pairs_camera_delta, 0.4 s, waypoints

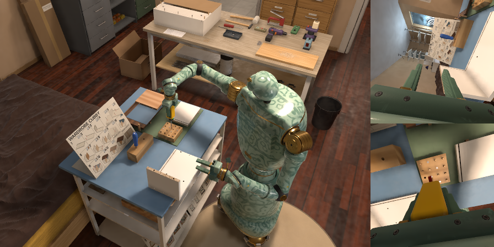R -92 -70 2023, -1 72 70, 47 -61 64, 42. L 69 212 1700, -89 -32 32, -2 73 68, 44. Base. Camera 1562, 0 -72 -69

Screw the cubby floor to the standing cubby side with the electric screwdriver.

R: position x=-1 y=-4 z=-5 rotation rx=-0.5 ry=+0.2 rz=-0.2 grip=-40 | L: position x=+28 y=+0 z=+26 rotation rx=-0.2 ry=+0.1 rz=+0.6 | base forward=+0 left=+0 turn_left=+0.0
